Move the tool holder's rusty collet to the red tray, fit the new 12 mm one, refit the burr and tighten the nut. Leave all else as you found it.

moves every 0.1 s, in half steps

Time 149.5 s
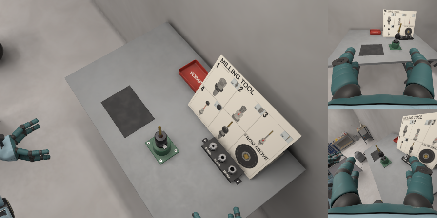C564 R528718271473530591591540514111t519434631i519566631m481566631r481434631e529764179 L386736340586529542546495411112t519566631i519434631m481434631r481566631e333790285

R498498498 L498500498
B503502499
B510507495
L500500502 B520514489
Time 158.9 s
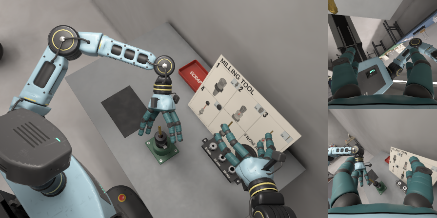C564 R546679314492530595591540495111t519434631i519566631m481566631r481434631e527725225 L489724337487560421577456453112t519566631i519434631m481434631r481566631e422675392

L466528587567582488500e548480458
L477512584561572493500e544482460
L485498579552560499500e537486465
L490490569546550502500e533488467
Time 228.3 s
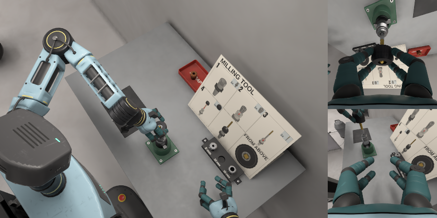C564 R532751299475550583596500528033t518475631i519524631m481525631r481475631e490750208 L489747352545589513473500596035t519525630i519474631m481477630r481522630e412687400

L496576500i502516495m502511497r502490497e510530501
L496582500i502516495m502511497r502490497
L496576498i502516495m502511497r502490497
L496562500i502516495m502511497r502490497
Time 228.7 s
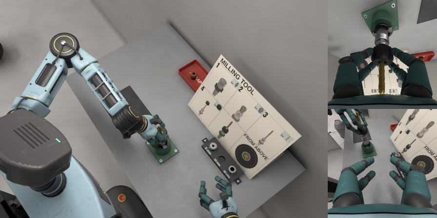C564 R532751299475550583596500528033t518475631i519524631m481525631r481475631e490751208 L489761352545589513473500596035t519525630i519474631m481477630r481522630e414693400

L496548500t499490498i502516495m502511497r502490497e502544504
L496538500i502516495m502511497r502490497e498544502
L496528500500504498500i502516495m502511497r502490497
L496516500500512498500i502516495m502511497r502490497
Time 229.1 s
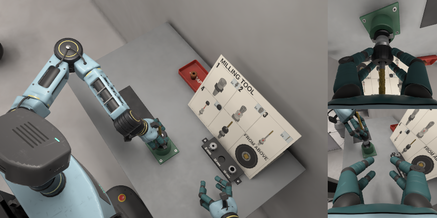C564 R532751299475550583596500528033t518475631i519524631m481525631r481475631e490750208 L489767352545588512474500597035t519525631i519474631m481477630r481522630e415700400

L498506502500526498500i502516495m502511496r502490497
L498502504500544500500i502517495m502511496r502491497
L499502506500566500500i502517495m502511496r502491497
L499502508500590502500i502517495m502511497r502491498
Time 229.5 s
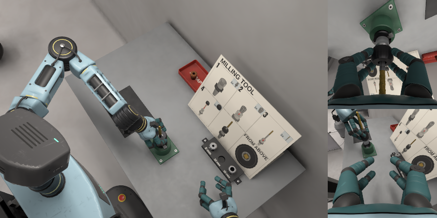C564 R532751299475550583596500528033t518475631i519524631m481525631r481475631e490750208 L489767352547588500501500600035t519525631i519474631m481477630r481522630e410700402

Re500502500 L499502508500606500500i502516495m502511497r502491498e459476510
L501502508500616500500i502516495m502511497r502491498
L501502508498618498500i502517495m502511497r502491498
L503502506498620500500i502517495m502511497r502491498
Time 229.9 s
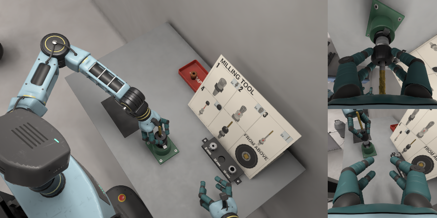C564 R532751299475550583596500528033t518475631i519524631m481525631r481475631e490750208 L489767352536589471562500578035t519525631i519474631m481477630r481522630e404697403

L503502506498620500500i502517495m502511497r502491498
L504502504498622500500i502517495m502512497r502491498
L504502504498622498500i502517495m502512497r502491498
L504502502498622498500i502517495m502512497r502491498
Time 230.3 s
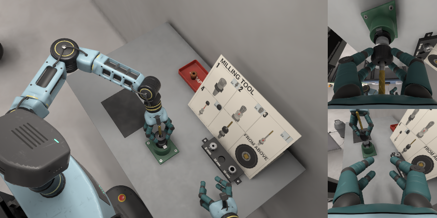C564 R532751299476550583596500528033t518475631i519524631m481525631r481475631e490750208 L489767352509589454598500520034t519525631i519474631m481477630r481522630e411701401

L504502500498620500500i502517495m502512497r502491498
L504502500500620500500i502517495m502512497r502491498
L504502498500620500500i502517495m502511497r502491498
L504502498500622498500i502517495m502511497r502491498e598496434
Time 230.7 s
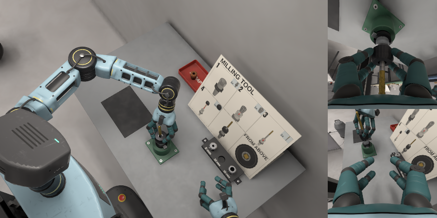C564 R532751299476550583596500528033t518475631i519524631m481525631r481475631e490750208 L489767352478588458588500453034t519525631i519474631m481477630r481522630e426704394

L502502496500622500500i502516495m502511497r502491498
L502502496500622500500i502516495m502511497r502491498
L500502496500620500500i502516495m502511497r502491498
L500502496500620498500i502516495m502510497r502491498
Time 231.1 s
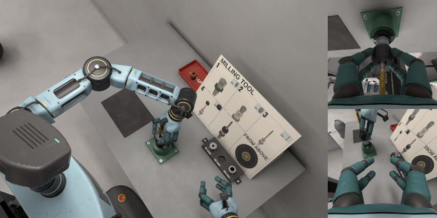C564 R532751299475550583596500528033t518475631i519524631m481525631r481475631e490750208 L490767352456588482538500407034t519525631i519475630m481478630r481523630e440703383

L498502496502620498500i502516495m502510497r502490497
L499502494502622498500i502516495m502510497r502490497e538478453
L497502494502622500500i502516495m502510498r502490498
L496502496500622500500i502516495m502509498r502491498
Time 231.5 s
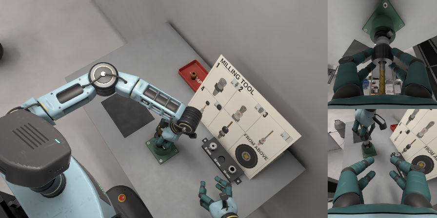C564 R532751299475550583596500528033t518475631i519524631m481525631r481475631e490751208 L490767352455588514470500405034t519526631i519475630m481478630r481523630e446700375

L494502495500622500500i502516495m502510498r502491498
L494502497500622500500i502516495m502510498r502490498
L492502497500620500500i502515496m502509498r502490498
L492502499500620500500i502515496m502509498r502490498
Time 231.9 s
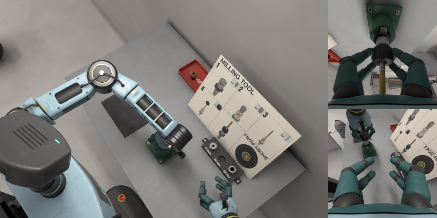C564 R532751299475550583596500528033t518475631i519524631m481525631r481475631e490751208 L489767351475588540416500446035t519526631i519475630m481478630r481523630e447695375

L492502499500620500500i502515496m503509498r503490498
L492502501500622500500i502516495m503509497r503490497
L492502501500612500500t499489497i503515495m503509497r503490497
L492502503500596500500i503515495m503509497r503490497
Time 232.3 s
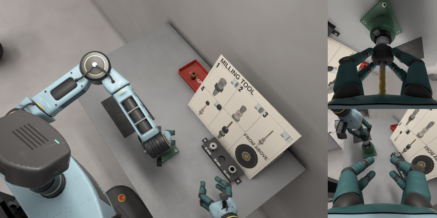C564 R532751299475550583596500528033t518475631i519524631m481525631r481475631e490751208 L489767351505588547401500510035t519526631i519475631m481478630r481522630e443690379

L494502503500570502500i503516495m503509498r503491498
Li503516495m503509498r503491498
Li503516495m503509498r503491498
Li503516495m503510497r503491498
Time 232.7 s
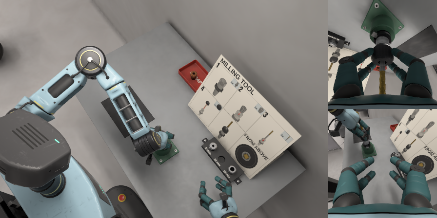C564 R532751299475550583596500528033t518475631i519524631m481525631r481475631e490751208 L489767351515588545406500533035t519525631i519475630m481478630r481522630e439687383

L498502502498502500500i503516495m503510497r503491498
Li503516495m503510498r503491498
Li503516495m503509498r503491498
L498502502500500500500t499492498i502512497m502507499r502493499
Lt500497499i501504499m501502499r501498499
